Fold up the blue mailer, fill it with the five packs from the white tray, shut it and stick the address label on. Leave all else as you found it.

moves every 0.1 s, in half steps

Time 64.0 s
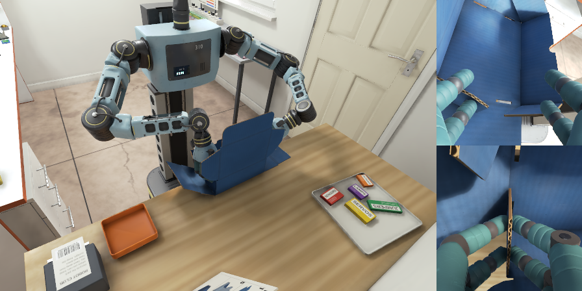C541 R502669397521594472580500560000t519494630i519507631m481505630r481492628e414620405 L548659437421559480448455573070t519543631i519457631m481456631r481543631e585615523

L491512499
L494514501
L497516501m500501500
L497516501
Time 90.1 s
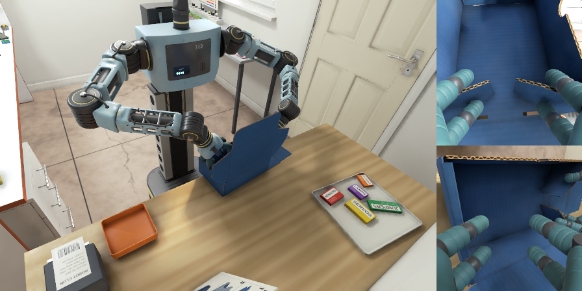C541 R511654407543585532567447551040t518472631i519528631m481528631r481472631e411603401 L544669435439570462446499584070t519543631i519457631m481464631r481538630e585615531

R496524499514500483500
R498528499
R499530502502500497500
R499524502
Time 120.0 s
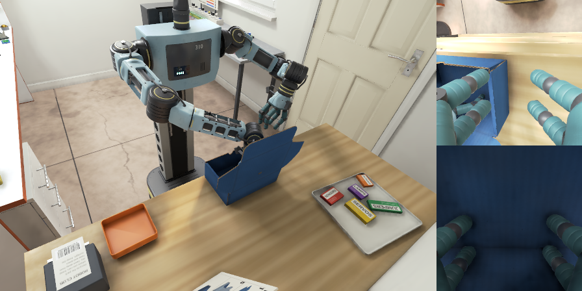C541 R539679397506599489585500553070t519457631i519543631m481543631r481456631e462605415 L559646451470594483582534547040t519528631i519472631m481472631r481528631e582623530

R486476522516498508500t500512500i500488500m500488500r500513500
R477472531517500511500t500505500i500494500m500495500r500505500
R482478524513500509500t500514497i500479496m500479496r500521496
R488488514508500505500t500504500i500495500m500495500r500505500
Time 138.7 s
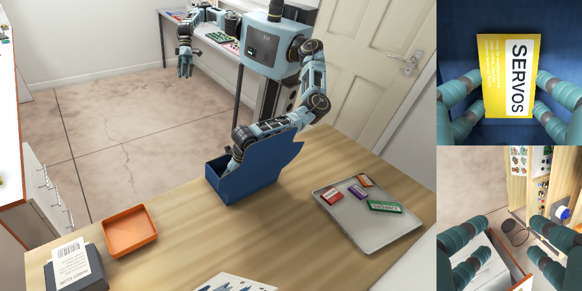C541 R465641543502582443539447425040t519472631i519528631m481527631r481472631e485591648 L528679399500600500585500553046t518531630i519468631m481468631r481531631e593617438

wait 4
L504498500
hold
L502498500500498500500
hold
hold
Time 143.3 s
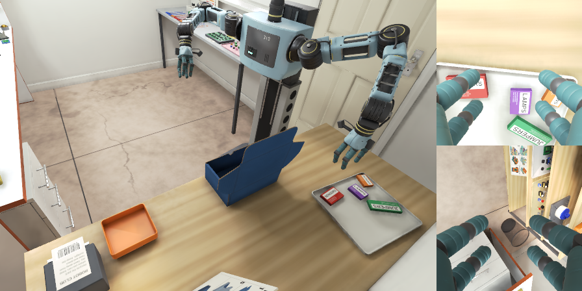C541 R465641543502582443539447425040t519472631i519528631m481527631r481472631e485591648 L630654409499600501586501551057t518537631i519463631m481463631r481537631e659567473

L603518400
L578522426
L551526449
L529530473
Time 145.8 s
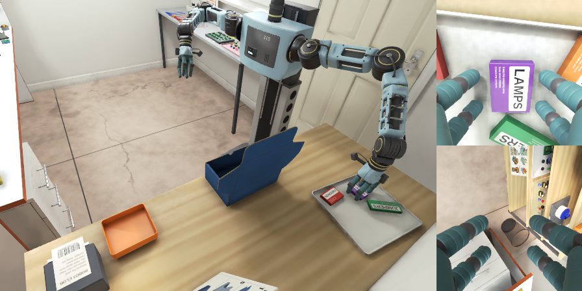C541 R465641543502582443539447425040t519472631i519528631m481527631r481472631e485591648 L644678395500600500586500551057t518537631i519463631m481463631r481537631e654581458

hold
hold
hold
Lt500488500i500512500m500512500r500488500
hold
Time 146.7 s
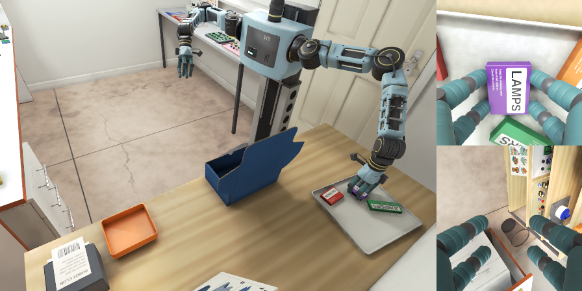C541 R465641543502582443539447425040t519472631i519528631m481527631r481472631e485591648 L644679395500600500586500551037t518526630i519472631m481473631r481527631e654581458

Lt500475490i500539481m500538482r500462482
Lm500538482
Li500538482m500537482
Lt500477491r500464483
Lt500478492m500536483r500465484
hold
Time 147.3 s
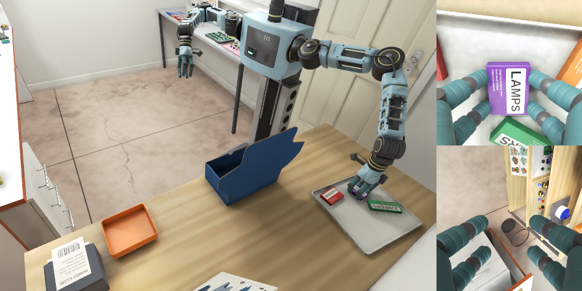C541 R465641543502582443539447425040t519472631i519528631m481527631r481472631e485591648 L644679395500600500586500551035t518525630i519473631m481474631r481525630e654581458

L500474502
L500432502i500536483
L500394502
L502374502
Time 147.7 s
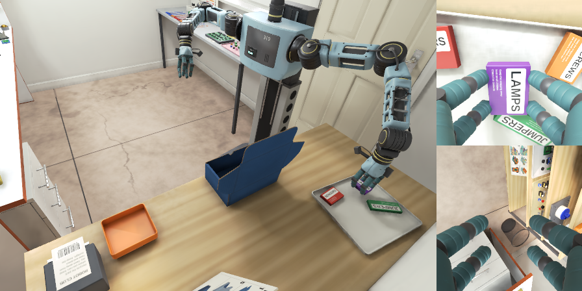C541 R465641543502582443539447425040t519472631i519528631m481527631r481472631e485591648 L644667395500600499586500551035t518525630i519473631m481474631r481525630e655578461

L502390504
L502430502
hold
hold
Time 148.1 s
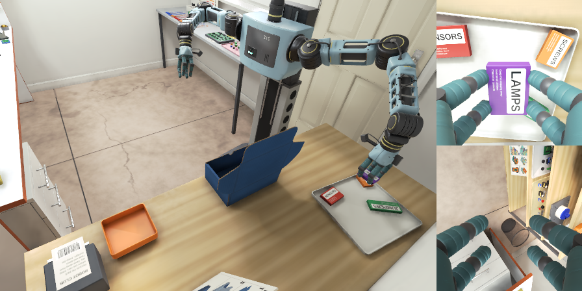C541 R465641543502582443539447425040t519472631i519528631m481527631r481472631e485591648 L644656395500600500586500551035t518525630i519473631m481474631r481525630e657573466

hold
hold
L462494540
L424490579e514470542
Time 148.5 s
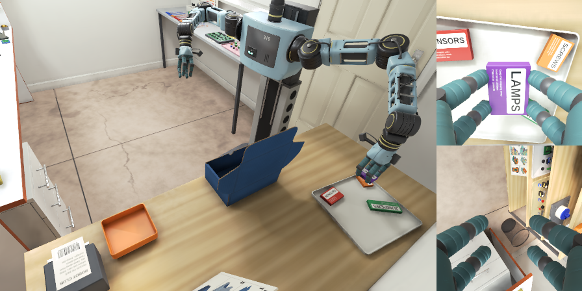C541 R465641542502582443539447425040t519472631i519528631m481527631r481472631e485591648 L641656398500600500586500551035t518525630i519473631m481474631r481525630e657573466

L397486608
L387486619
L385486623502498502500
L383488619
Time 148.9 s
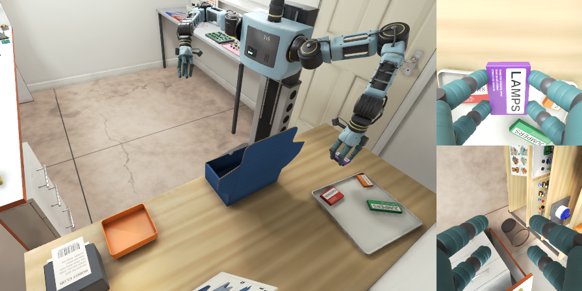C541 R465641543502582443539447425040t519472631i519528631m481527631r481472631e485591648 L625654414501600499586500551035t518525630i519473631m481474631r481525630e659566475

L380490610t500479493m500535484r500466485
L376490596502498500500
L368492573
L360494552
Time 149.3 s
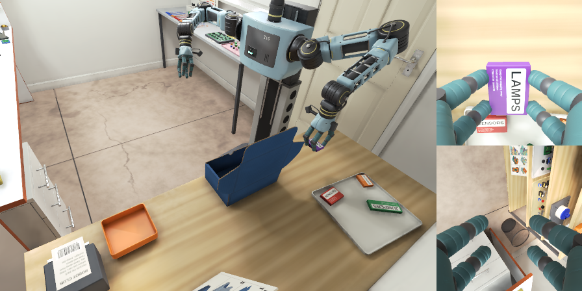C541 R465641543502582443539447425040t519472631i519528631m481527631r481472631e485591648 L604652431501600499585500552035t518525630i519473630m481474631r481526630e657564474

L351496525502498502500e465572394
L345498502
L343500480
L345502462
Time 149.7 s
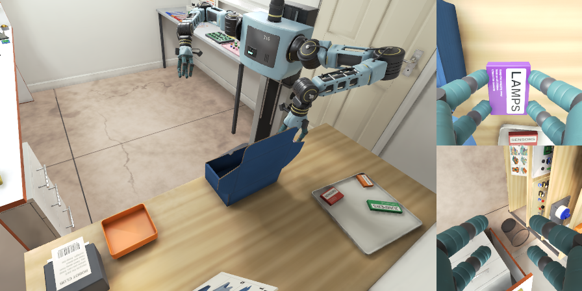C541 R465641543502582443539447425040t519472631i519528631m481527631r481472631e485591648 L576652431501600500585499552035t518525630i519473630m481474631r481525630e649579454

L351502445500498504500
L358502429
L366504418e357618445
L378510417498498500500
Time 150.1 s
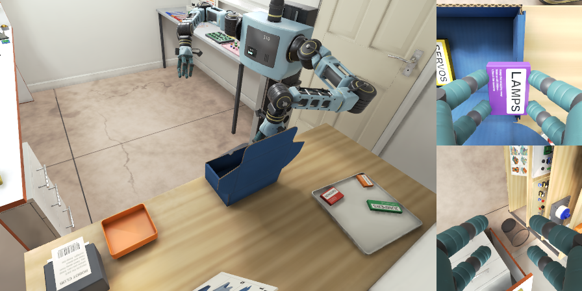C541 R465641543502582443539447425040t519472631i519528631m481527631r481472631e485591648 L552652419500600501585499553035t518525630i519473630m481474631r481525630e628604440

L408534434
L442560458
L472582479
L491592491
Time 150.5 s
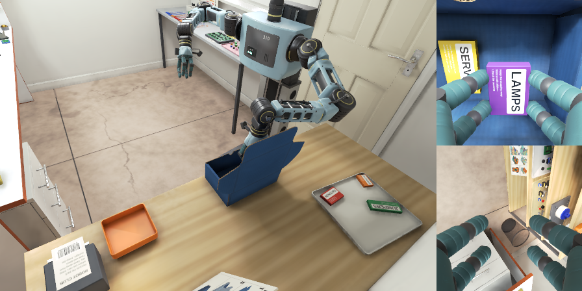C541 R465641543502582443539447425040t519472631i519528631m481527631r481472631e485591648 L542661412501600501584499554035t518525630i519473630m481474631r481525630e613612437

L500592496
L504586498
L504570500
L502552500
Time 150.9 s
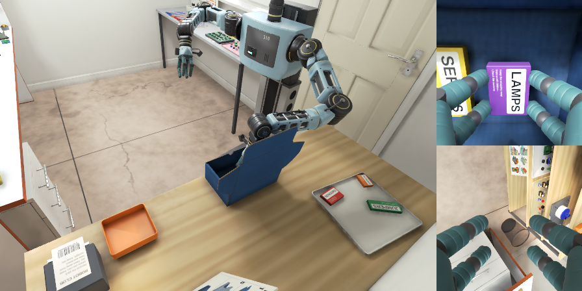C541 R465641543502582443539447425040t519472631i519528631m481527631r481472631e485591648 L541676412501600500584499554035t518525630i519473630m481474631r481525630e613617439

L502530500
hold
hold
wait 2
L502500502t500484495i500528489m500528489r500473490
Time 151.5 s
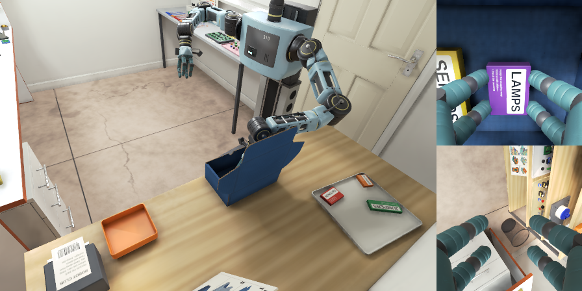C541 R465641543502582443539447425040t519472631i519528631m481527631r481472631e485591648 L541679411500600500584500554035t518525630i519473630m481474631r481525630e612618439

Lt500495499i500510498m500510498r500491498
Lt500501500i500499500m500499500r500501500
Lt500503500i500497500m500497500r500503500
Lt500504500i500495500m500495500r500504500
L502498500t500508500i500493500m500493500r500507500
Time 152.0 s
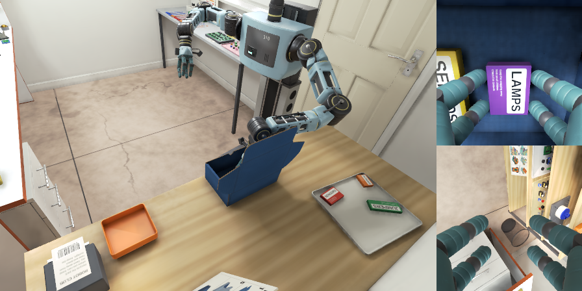C541 R465641543502582443539447425040t519472631i519528631m481527631r481472631e485591648 L541679412500600500584500554043t518529630i519469631m481470631r481530631e613618439

Lt500507501m500493500r500507500
Lt500505501i500496500m500496500r500505500
hold
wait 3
L502490502
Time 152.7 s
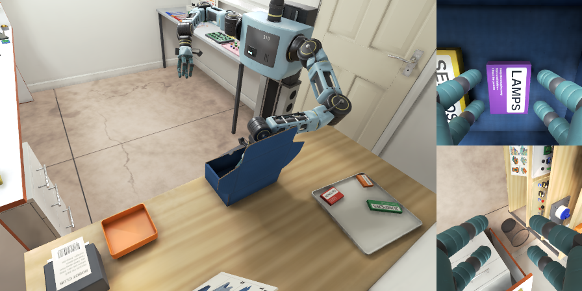C541 R465641543502582443539447425040t519472631i519528631m481527631r481472631e485591648 L542679411500600500584500554054t518535631i519465631m481465631r481535631e613618439

L502450502
L502404502
L511378507500498500500
L524376519500496500500t500502500i500498500m500498500r500502500
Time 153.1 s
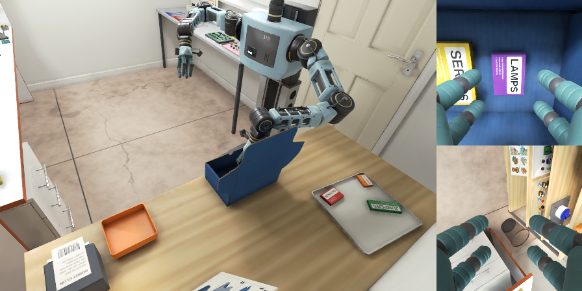C541 R465641543502582443539447425040t519472631i519528631m481527631r481472631e485591648 L542667412500600500584500554054t518535631i519465631m481465631r481535631e614614438

L549398537500490500500
L575426558502486500500
L605456577502480500500
L630478588502476498500
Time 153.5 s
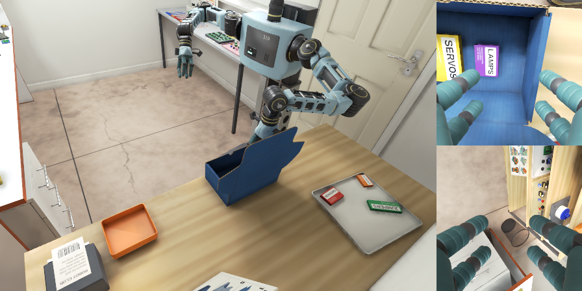C541 R465641543502582443539447425040t519472631i519528631m481527631r481472631e485591648 L550654418499600499581501559057t518537631i519463631m481464631r481537631e627605439

L648490585502472498500e638344570
L659496575504470498500
L667498555504468498500
L673498536504466498500
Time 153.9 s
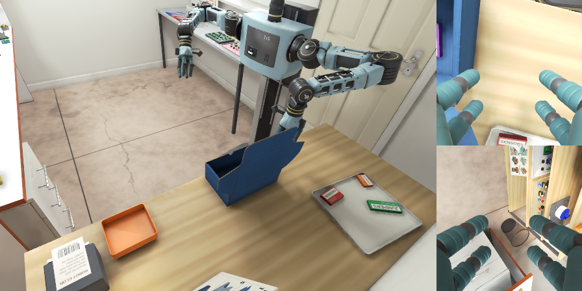C541 R465641543502582443539447425040t519472631i519528631m481527631r481472631e485591648 L578652432500600498570501572058t518537631i519463631m481463631r481537631e649578454

L670498507504466500500
L667500481504466500500
L658502450502466500500
L649504423500466498500
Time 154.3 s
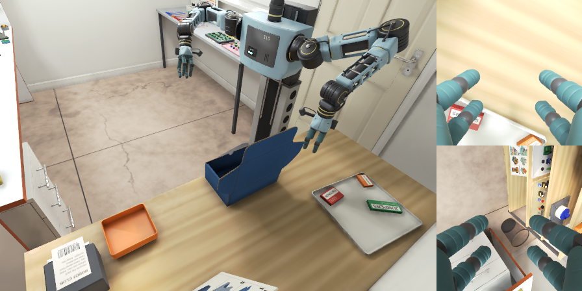C541 R465641543502582443539447425040t519472631i519528631m481527631r481472631e485591648 L605652430499600500555500584058t518537631i519463631m481463631r481537631e657562474

L641506400500466498500
L636508385500466498500
L635508379500468498500
L633508377498468498500
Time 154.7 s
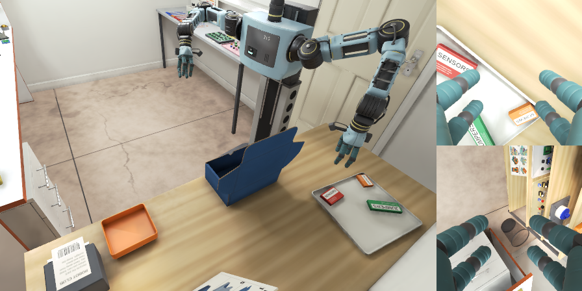C541 R465641543502582443539447425040t519472631i519528631m481527631r481472631e485591648 L628653412499600501537499593058t518537631i519463631m481463631r481537631e658564473

L633508375498468498500
L631510377496468498500
L620512386496470498500
L607514398496472496500
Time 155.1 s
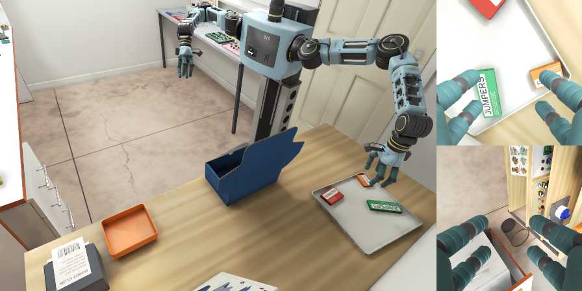C541 R465641543502582443539447425040t519472631i519528631m481527631r481472631e485591648 L650655391498600501520499598058t518537631i519463631m481463631r481537631e655574463

L582518422498478496500
L556524447498484496500
L531530471
L513532489
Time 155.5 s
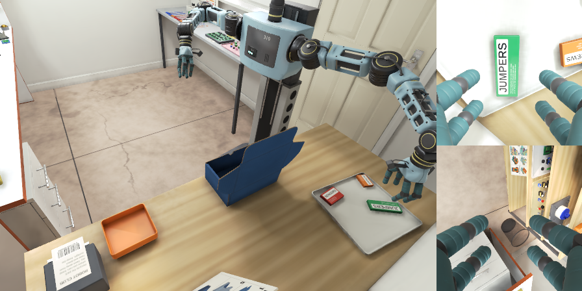C541 R465641542502582443539447425040t519472631i519528631m481527631r481472631e485591648 L661659380499600501510499600058t518537631i519463631m481463631r481537631e649584453

L504524498
hold
hold
hold
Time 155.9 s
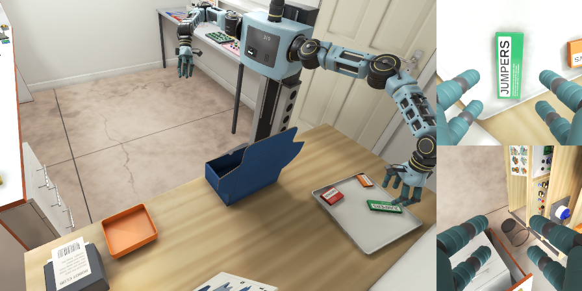C541 R465641543502582443539447425040t519472631i519528631m481527631r481472631e485591648 L662662380500600500509500600058t518537631i519463631m481463631r481537631e649585452

hold
L502528502
L502558500
L502574500
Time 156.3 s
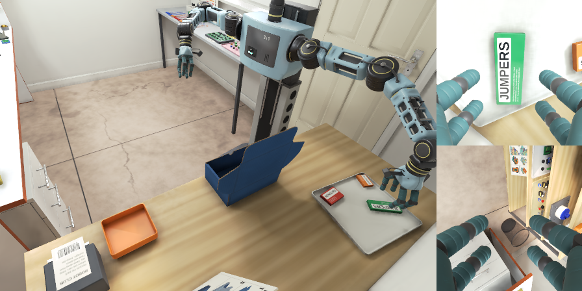C541 R465641543502582443539447425040t519472631i519528631m481527631r481472631e485591648 L662668380500600500509500600058t518537631i519463631m481463631r481537631e648587451

L500568500
L500556502498498500500
L500542502
L502526504
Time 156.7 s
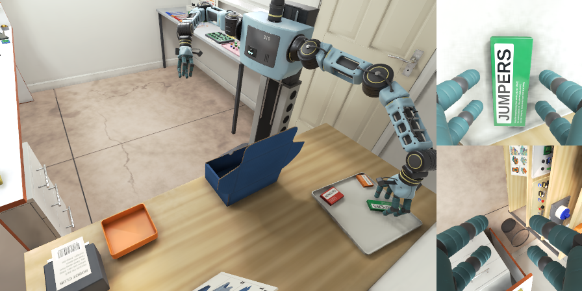C541 R465641543502582443539447425040t519472631i519528631m481527631r481472631e485591648 L662678380500600500508500600058t518537631i519463631m481463631r481537631e645592448

L502512502500500500500
hold
hold
hold
Lt500494500i500506500m500506500r500494500
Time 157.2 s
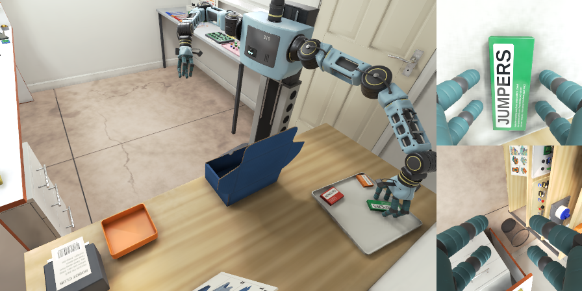C541 R465641543502582443539447425040t519472631i519528631m481527631r481472631e485591648 L662679380500600500508500600058t518537631i519463631m481463631r481537631e644594448

Lt500488500i500512500m500512500r500488500
Lt500488500i500512500m500512500r500488500
Lt500489500i500512500m500512500r500488500
Lt500493498i500510498m500510498r500490498
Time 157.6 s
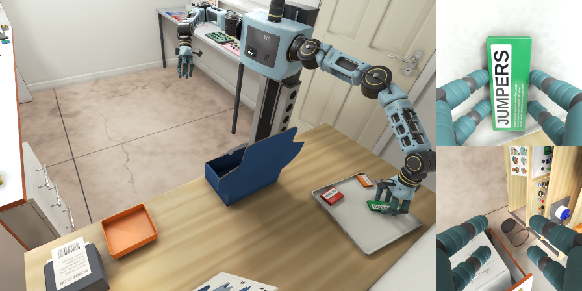C541 R465641543502582443539447425040t519472631i519528631m481527631r481472631e485591648 L662679380500600500508500600038t518527631i519473631m481473631r481527631e644594448

Lt500484495i500524492m500524492r500476492
Lt500475489i500537482m500537481r500463482
Lt500474489i500539480m500540480r500462481
Li500539480m500539480
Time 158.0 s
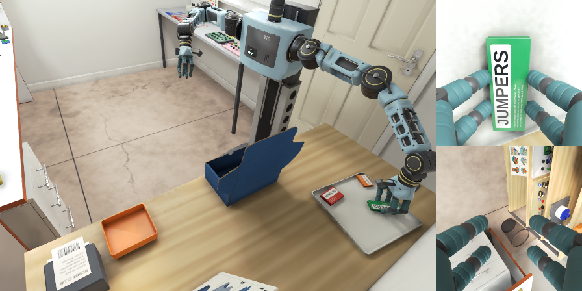C541 R465641543502582443539447425040t519472631i519528631m481527631r481472631e485591648 L662679380500600500508500600032t518523630i519475631m481475631r481524630e644594448

Lt500476490
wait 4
L500490502
L500454502
L500412502
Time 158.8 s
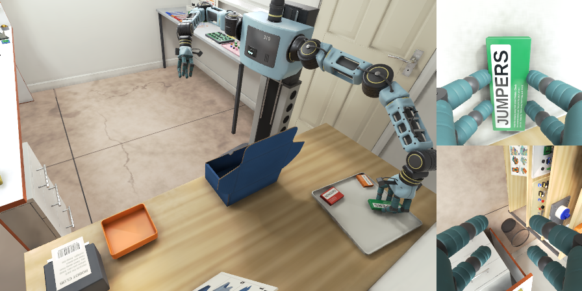C541 R465641542502582443539447425040t519472631i519528631m481527631r481472631e485591648 L662677380500600500508500600032t518523630i519475631m481475631r481524630e645592448

L500382504
L500376504
L502408504
hold
